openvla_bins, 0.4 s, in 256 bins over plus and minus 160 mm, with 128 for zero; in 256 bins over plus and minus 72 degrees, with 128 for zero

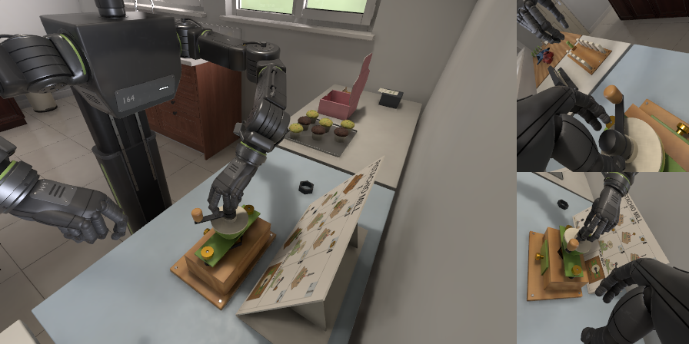R -251 96 380, -5 78 62, 97 -12 22, 38, tips 12 14 104, 20 65 105, 6 64 105, -9 34 55, -18 33 50. L -67 72 539, -4 78 62, 71 -41 57, 40, tips 13 -13 104, 20 -65 105, 5 -66 105, -9 -34 55, -18 -33 50. Base. Camera 591, 4 -79 -62

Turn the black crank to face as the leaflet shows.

128 128 128 128 128 128 119 128 128 128 128 128 128 128 128 128 128 128 128 128 128 128 134 111 108 128 128 128 126 128 128 128 128 128 128 128 128 128 128 128 128 128 128 128 128 128 128
